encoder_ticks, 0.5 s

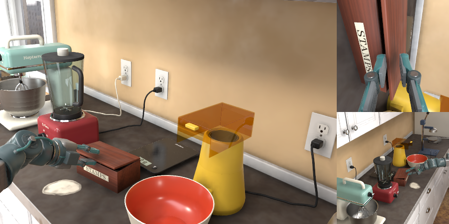R joints -38 89 104 104 -45 -38 -38, 778 444 96, 88 14 -44, 44 7 90, 20. Torso joints 631. Camera 340 -292 555, 67 66 -35, 71 -70 4
1616,3063,104,104,1539,1619,1614,20,631

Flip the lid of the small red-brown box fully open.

1646,3160,139,139,1797,1400,1383,20,631
